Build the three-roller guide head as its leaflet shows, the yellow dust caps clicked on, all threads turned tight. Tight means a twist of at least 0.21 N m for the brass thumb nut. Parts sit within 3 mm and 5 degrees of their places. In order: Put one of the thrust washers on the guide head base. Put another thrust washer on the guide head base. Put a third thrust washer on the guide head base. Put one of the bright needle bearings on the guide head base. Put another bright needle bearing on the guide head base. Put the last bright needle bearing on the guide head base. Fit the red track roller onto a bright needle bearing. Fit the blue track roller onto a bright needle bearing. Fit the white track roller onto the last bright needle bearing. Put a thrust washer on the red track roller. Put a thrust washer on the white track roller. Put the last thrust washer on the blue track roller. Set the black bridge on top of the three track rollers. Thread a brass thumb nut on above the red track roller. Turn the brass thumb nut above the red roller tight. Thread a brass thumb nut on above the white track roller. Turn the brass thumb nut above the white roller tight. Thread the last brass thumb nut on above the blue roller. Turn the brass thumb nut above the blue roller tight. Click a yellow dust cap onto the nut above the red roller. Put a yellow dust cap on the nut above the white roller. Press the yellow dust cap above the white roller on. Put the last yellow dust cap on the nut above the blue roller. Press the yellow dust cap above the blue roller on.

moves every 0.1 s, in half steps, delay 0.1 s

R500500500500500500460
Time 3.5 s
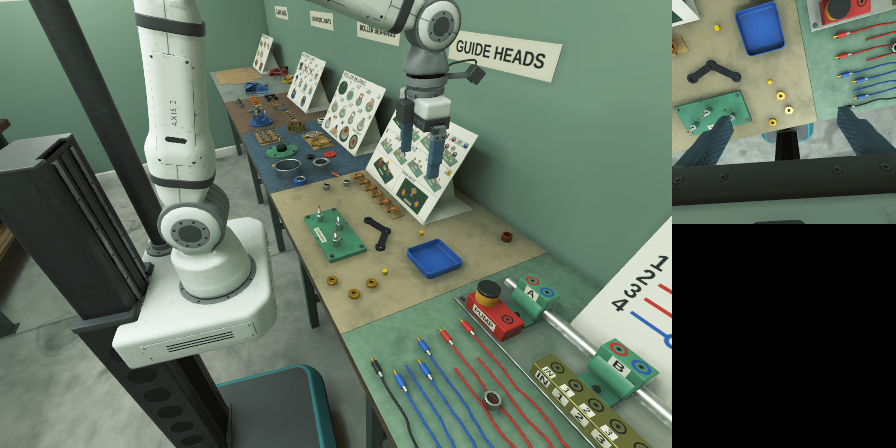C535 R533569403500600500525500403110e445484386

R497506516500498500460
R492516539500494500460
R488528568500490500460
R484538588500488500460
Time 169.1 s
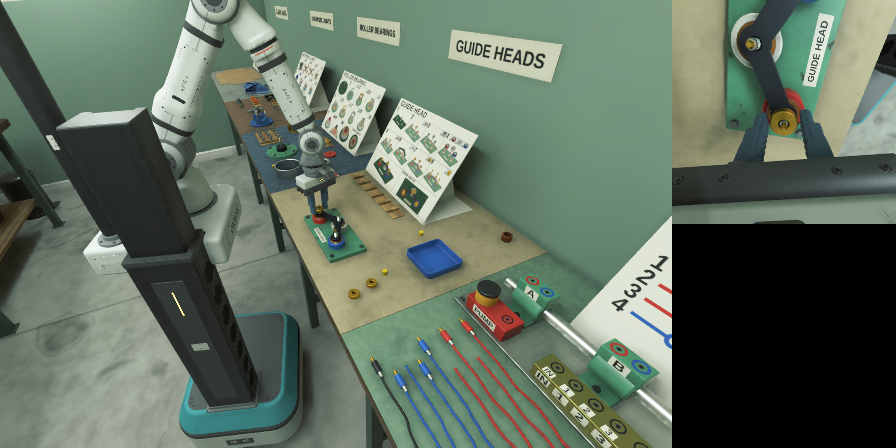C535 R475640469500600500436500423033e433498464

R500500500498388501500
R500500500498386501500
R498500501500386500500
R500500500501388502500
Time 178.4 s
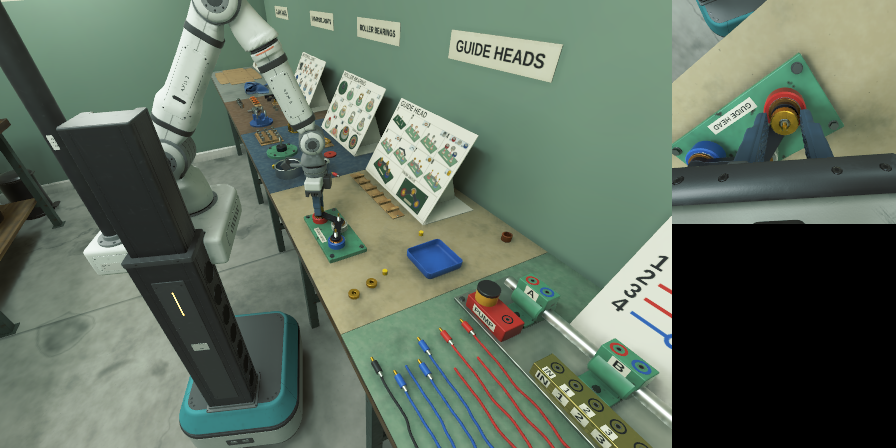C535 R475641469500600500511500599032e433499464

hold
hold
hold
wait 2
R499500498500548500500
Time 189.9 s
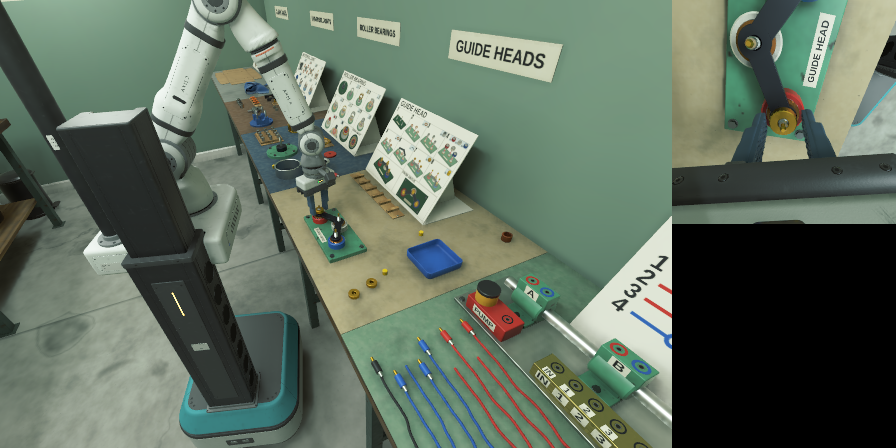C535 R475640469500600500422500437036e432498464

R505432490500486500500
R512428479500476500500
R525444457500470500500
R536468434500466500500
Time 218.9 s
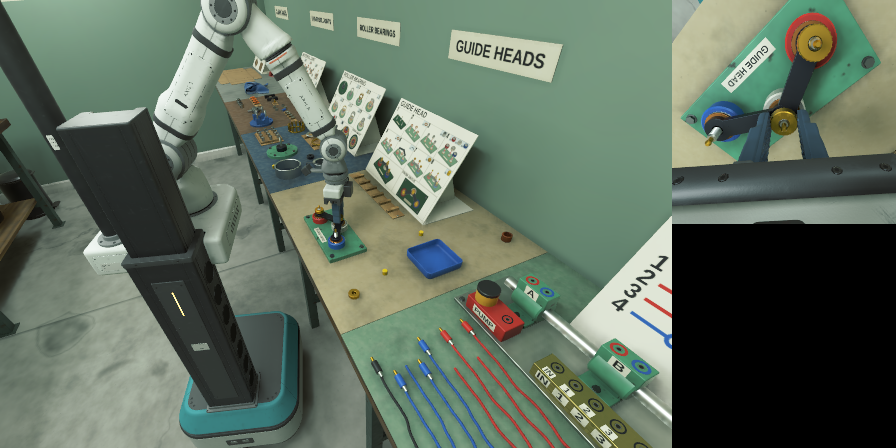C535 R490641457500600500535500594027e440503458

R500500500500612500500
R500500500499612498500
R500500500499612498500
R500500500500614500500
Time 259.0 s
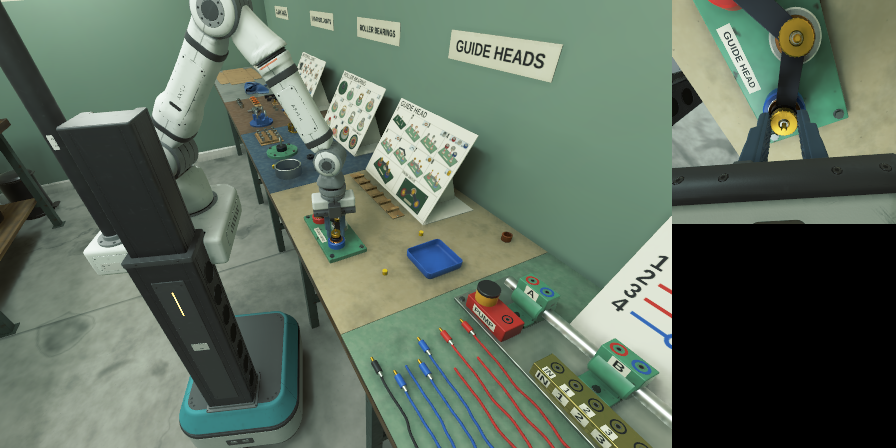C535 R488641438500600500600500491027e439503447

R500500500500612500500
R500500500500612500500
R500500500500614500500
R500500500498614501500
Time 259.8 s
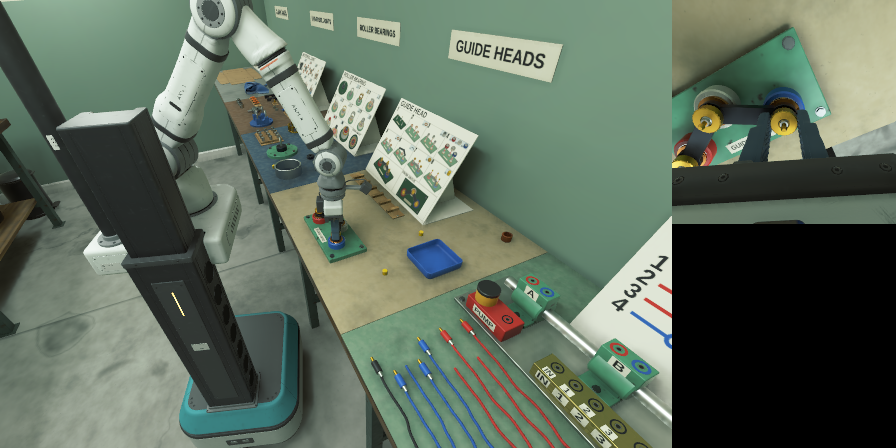C535 R488641438500600500481500402027e439503447

R500500500500614500500
R500500500500612500500
R500500500500612500500
R500500500500614500500
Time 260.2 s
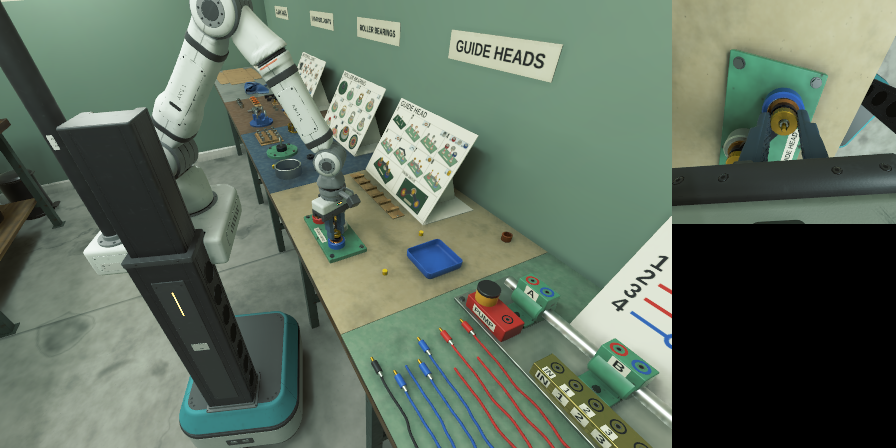C535 R488641438500600500414500448027e439504447

R500500500500614500500
R500500500500612500500
R500500500500612500500
R500500500500612500500
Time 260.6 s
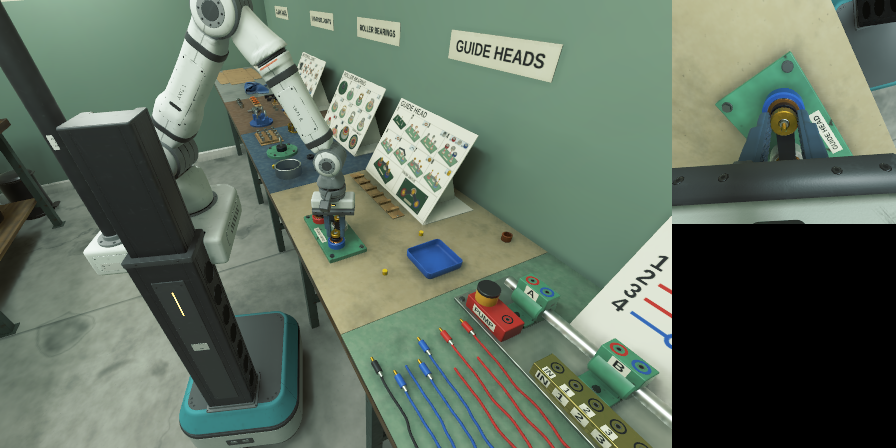C535 R488641438500600500404500529027e439504447

R500500500500614500500
R500500500498614501500
R500500500498612501500
R500500500499604498510
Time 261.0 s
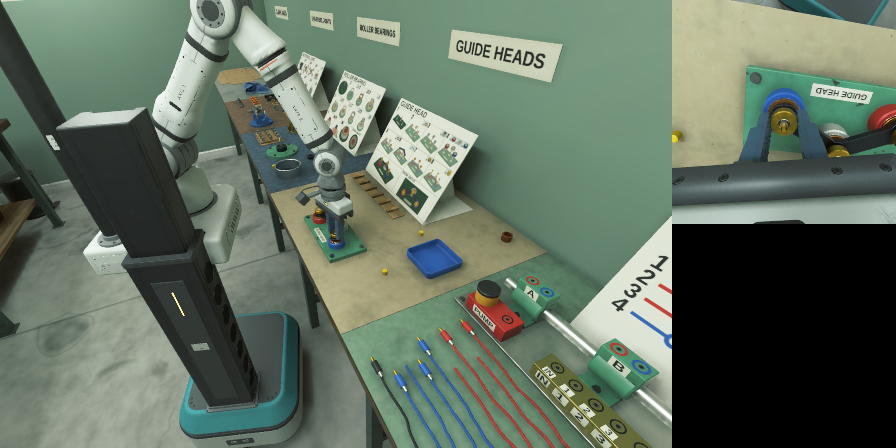C535 R488641438500600500457500590027e440504447

R500500500499566498506
R500500500500526500500
hold
hold
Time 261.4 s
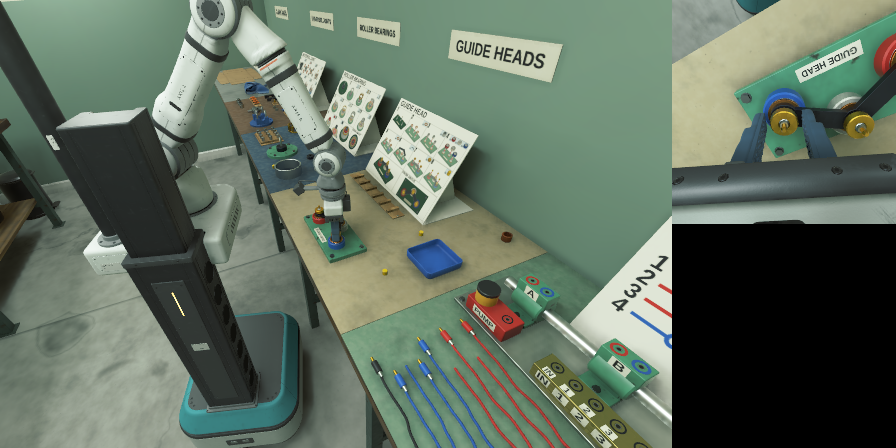C535 R488641438500600500496500600033e439504447

hold
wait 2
R498500501500452500500
R498500501500406500500
R501500502500390500500
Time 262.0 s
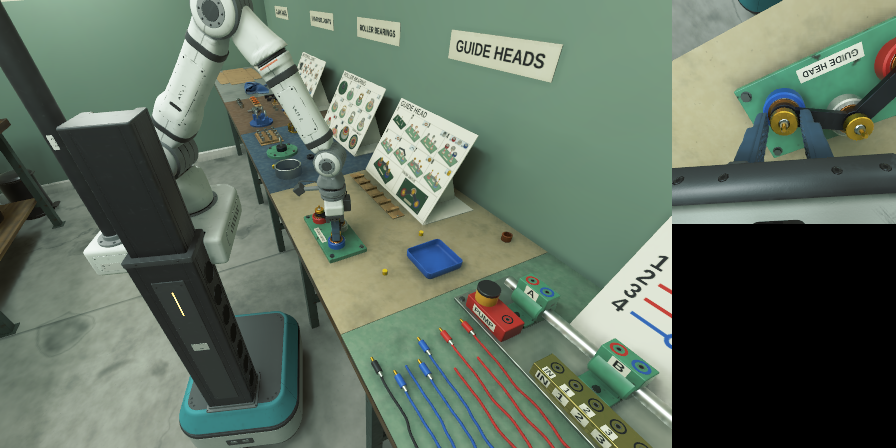C535 R488641438500600500473500596033e439504447

R503500501500388500500
R500500500500388500500
R500500500500388500500
R500498500500388500500
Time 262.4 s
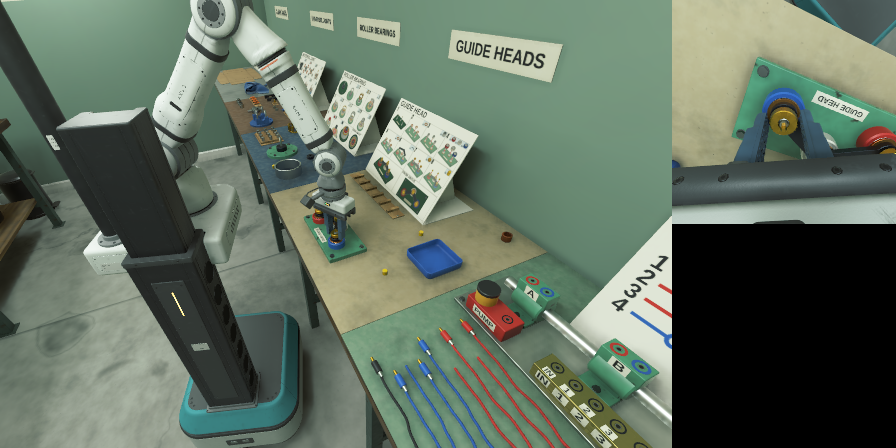C535 R488641438500600500411500546033e439504447

R500498500500386500500
R500500500500386500500
R500500500500388500500
R500500500498388501500
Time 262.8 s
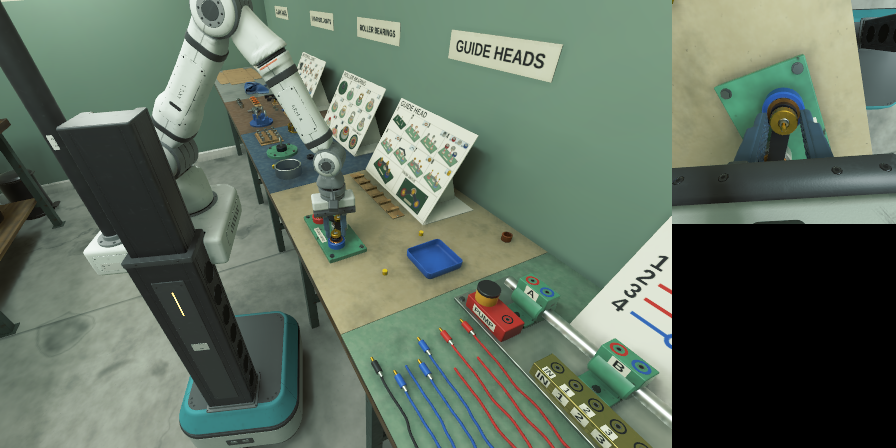C535 R488641438501600500407501464033e439504447

R500500500498388501500
R500500500501388502500
R500500500501388502500
R500500500500386500500
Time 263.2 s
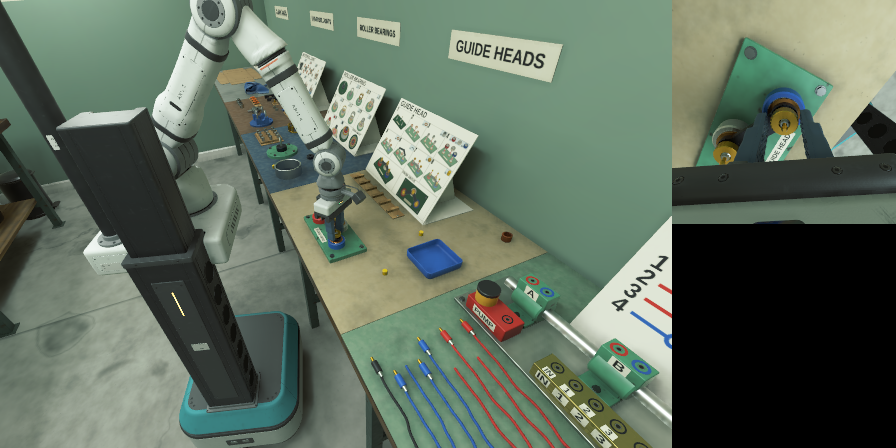C535 R488641438500600500463500407033e439504447

R498500501500386500500
R500498500500388500500
R500500500500388500500
R500500500500388500500
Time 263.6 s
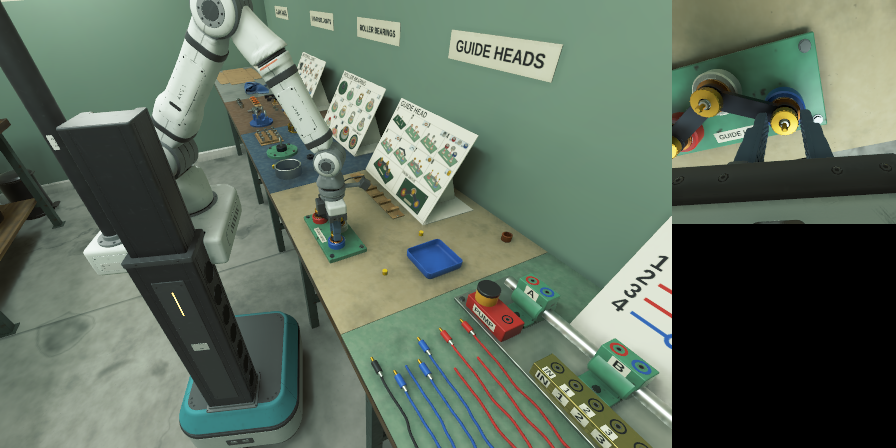C535 R488641438500600500544500410033e439504447

R500500500498388501500
R500498500498388501500
R500500500500386500500
R500500500501386502500
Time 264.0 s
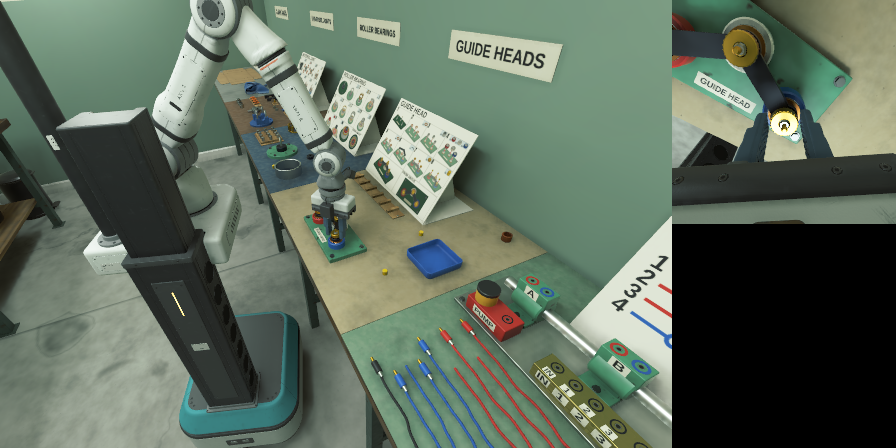C535 R488641438500600500596500472033e439504447

R500500500500388500500
R501500502500388500500
R500500500500388500500
R500500500500388500500
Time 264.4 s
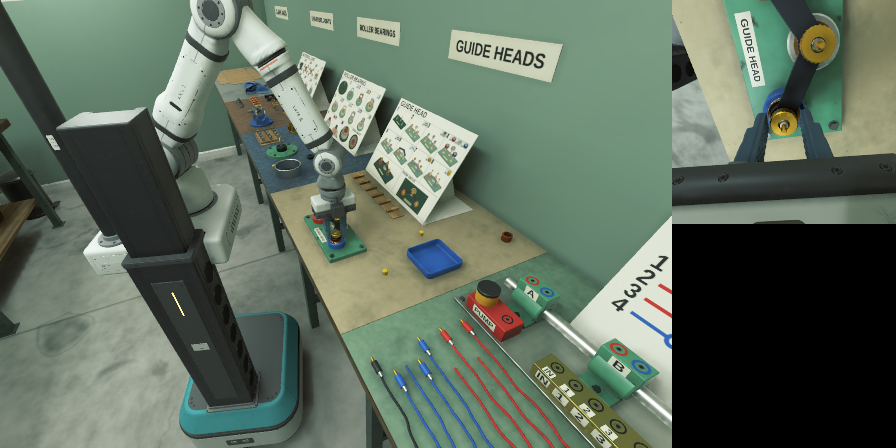C535 R488641438500600500585500553033e439504447

R500500500500396500500
R500498500500434500500
R500498500500474500500
hold
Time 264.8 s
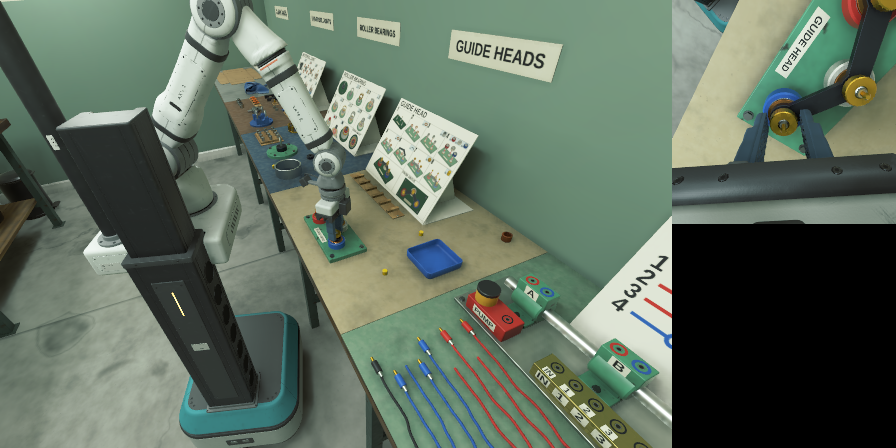C535 R488641438500600500540500592033e439504447

R500500500500500500484
hold
hold
hold
hold
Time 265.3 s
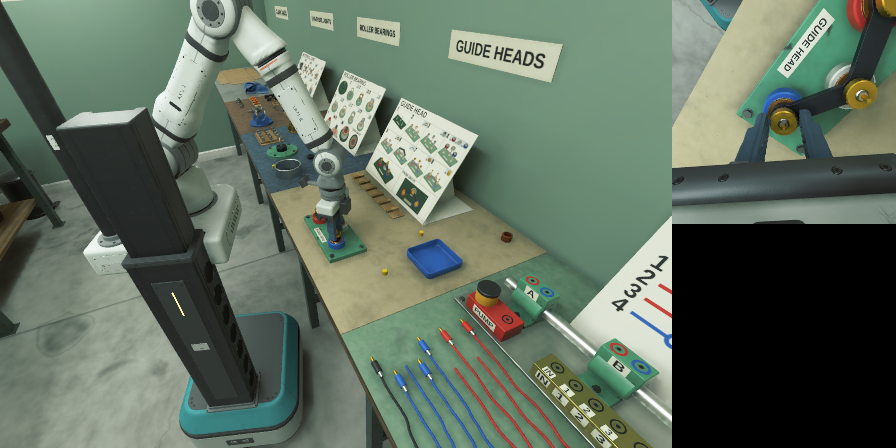C535 R488641438500600500539500592028e439504447

hold
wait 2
R500500500500546500500
R500500500500590500500
R500500500500608500500
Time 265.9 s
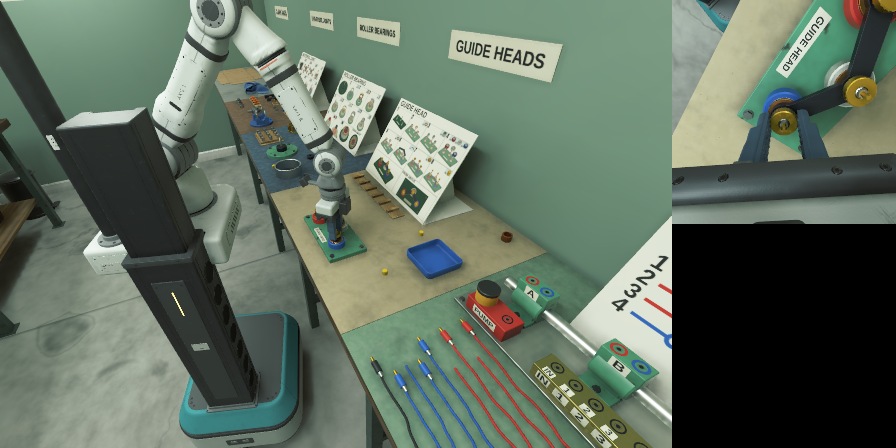C535 R488641438500600500559500581027e439504447

R500500500500608500500
R500500500500608500500
R500500500500608500500
R500500500500610500500
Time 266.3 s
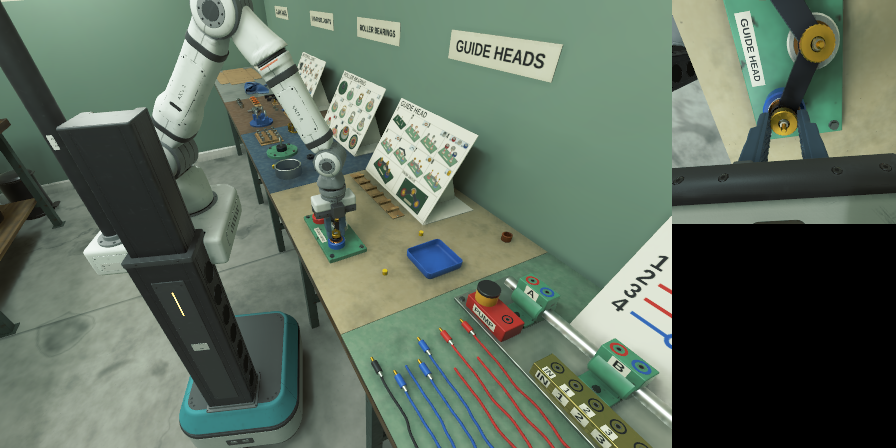C535 R488641438500600500599500514027e440504447

R500500500499610498500
R500500500499610498500
R500500500500608500500
R500500500500608500500
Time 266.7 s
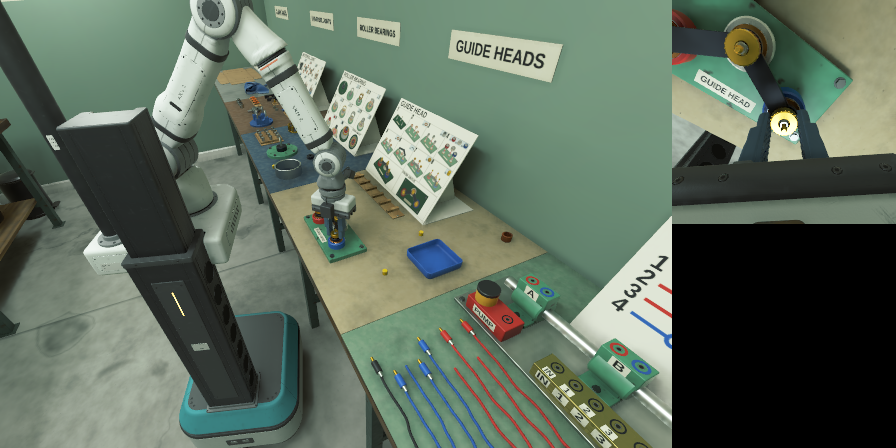C535 R488641438500600500579500438027e440504447

R500500500500608500500
R500500500500610500500
R500500500500610500500
R500500500499610498500
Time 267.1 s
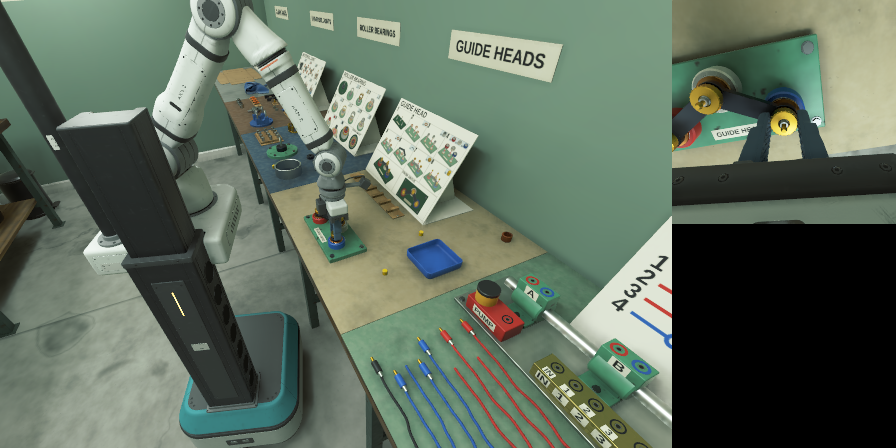C535 R488641438500600500510500400027e440504447

R500500500499608498500
R500500500500608500500
R500500500500608500500
R500500500500610500500
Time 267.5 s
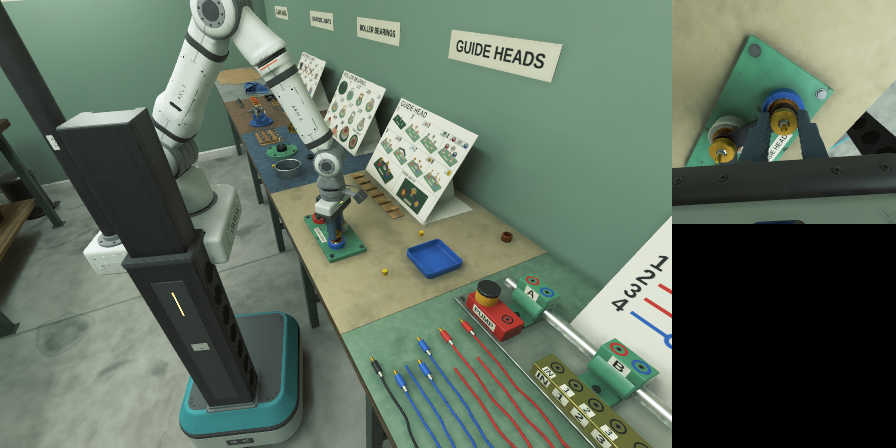C535 R488641438500600500435500424027e440504447

R500500500500608500500
R500500500500598500500
R500500500500586500500
R500500500500582500500
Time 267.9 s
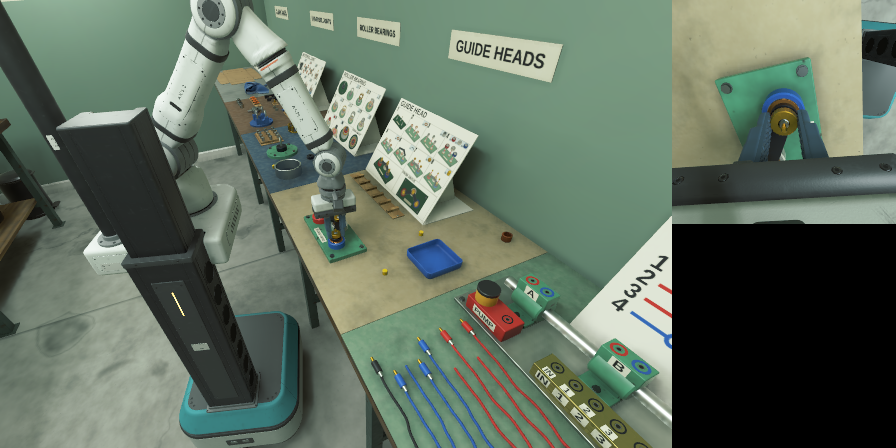C535 R488641438500600500401500489027e440504447

R500500500500582500500
R500500500500582500500
R500500500499576498500
R500500500499550498500
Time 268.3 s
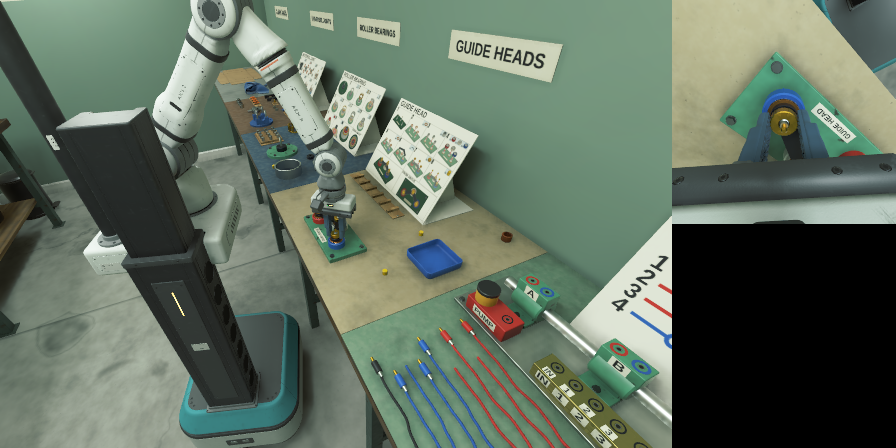C535 R488641438500600500411500546028e440504447

hold
R501500502500504500500
hold
R501500502500508500500
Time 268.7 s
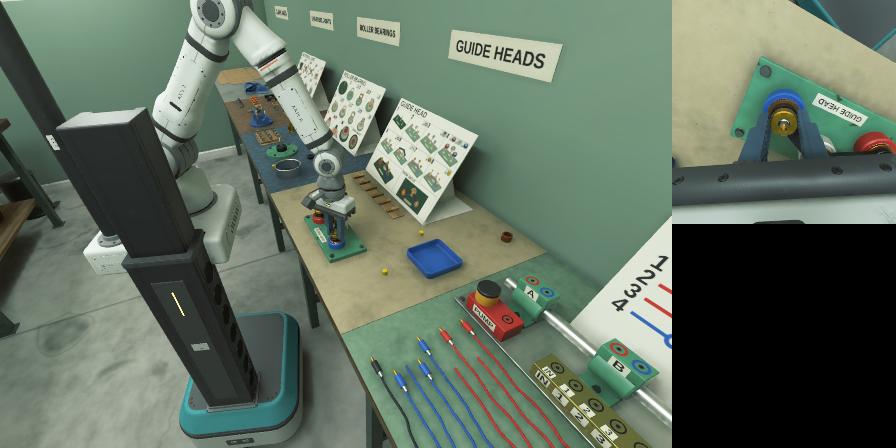C535 R488641438500600500419500559027e440504447

R500500500500544500500
R500500500500576500500
R498500501500558500500
R500500500500524500500
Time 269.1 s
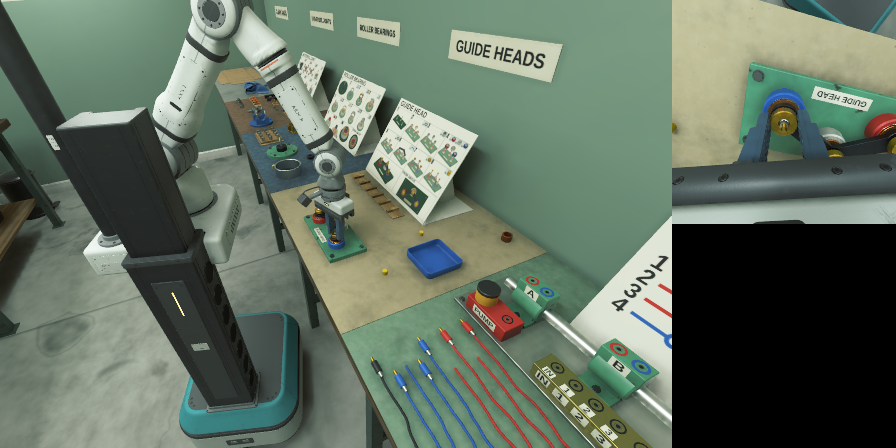C535 R488641438500600500444500583028e440504447

hold
hold
R500500500500544500500
R500500500500580500500
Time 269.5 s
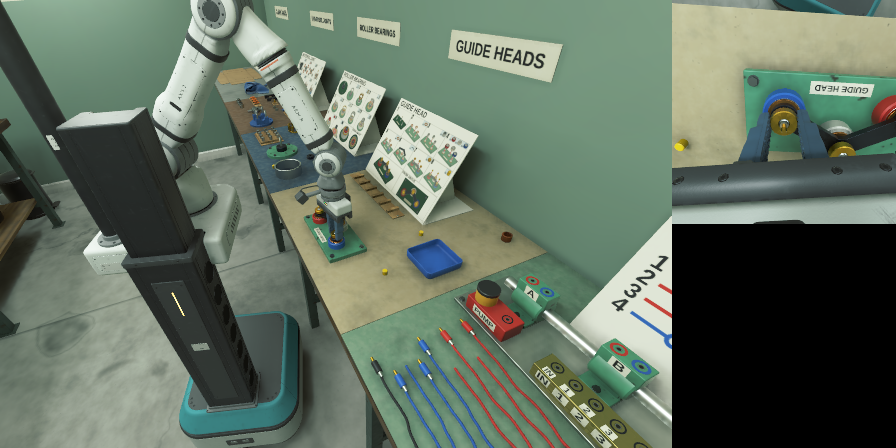C535 R488641438500600500450500587027e440504447

R500500500500562500500
hold
R500500500500506500500
hold
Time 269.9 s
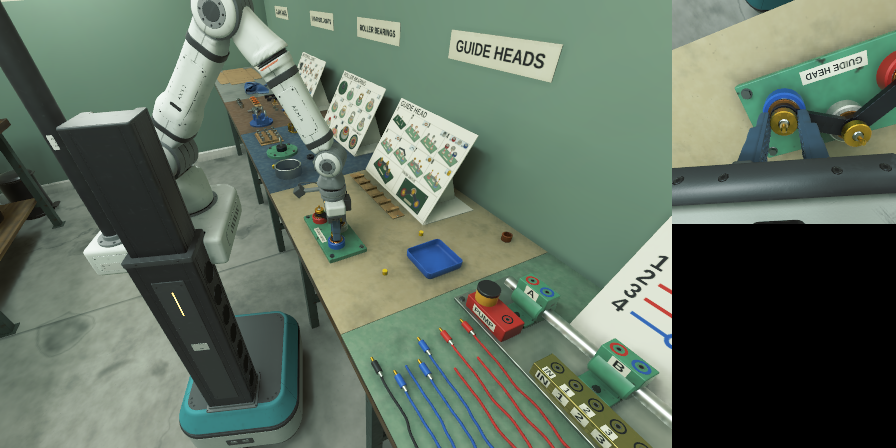C535 R488641438500600500483500599027e440504447

hold
R500500500499500498510
R500500500499500498509
R500500500500500500500
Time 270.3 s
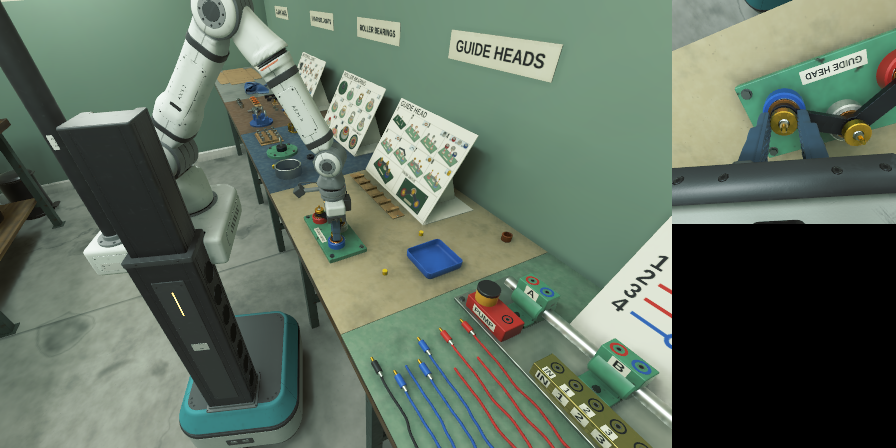C535 R488641438500600500484500599027e440504447

hold
R500494500
R498474501
R499450503500498500490
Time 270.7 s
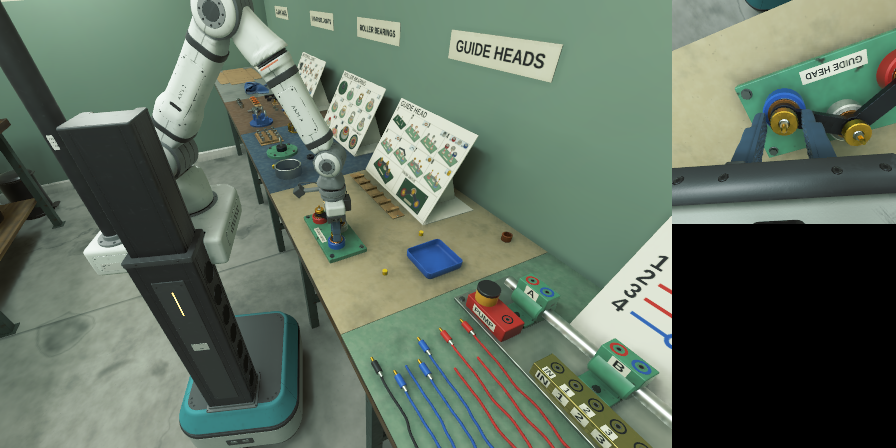C535 R488641438500600500484500599036e438503447

R494432513500488500500
R488426525500476500500
R474444552500466500500
R461470575500464500500
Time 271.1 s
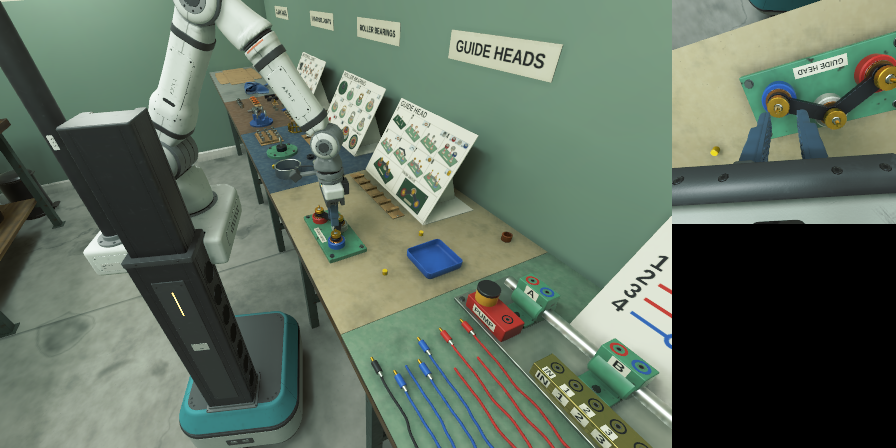C535 R487626442501600500472500596026e426495452

R455488590500464500500
R455496590501464502500
R453500590501462502500
R455500590500462500500
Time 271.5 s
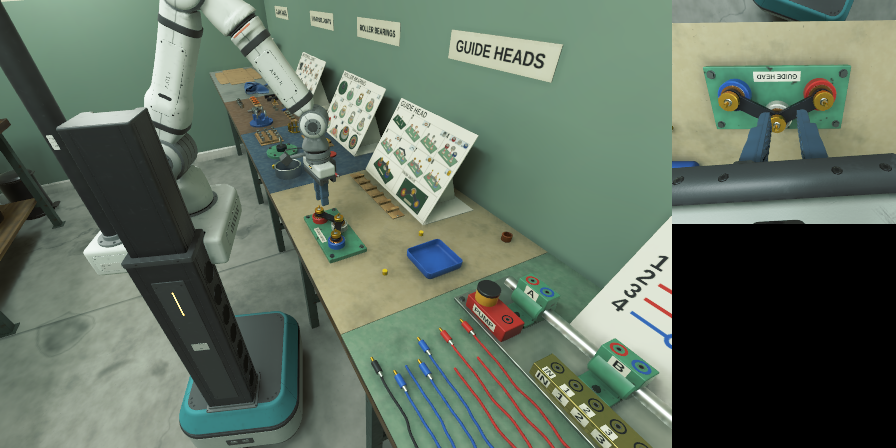C535 R477624460500600500447500585026e419491460

R453500590500462500500
R453500590501464502500
R455502590503464501500
R456500592502464499500
